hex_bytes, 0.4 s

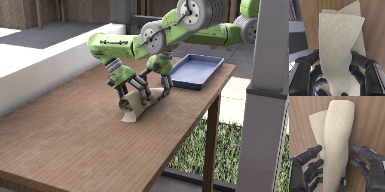R 32 546 1341, -24 97 6, 87 25 -42, 63, tips 18 -40 147, 18 39 147, -18 39 146, -18 -40 146. L -12 554 1262, 58 78 -23, -70 62 34, 26, tips 18 21 147, 18 -21 147, -18 -24 147, -18 25 147. Base. Camera 1406, 0 39 92, 100 0 0

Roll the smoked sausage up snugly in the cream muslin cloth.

800800800800800800807800800800800800800800800800800800800800800800800800800C9780D8068018008008008008197F28007E17EF800800800
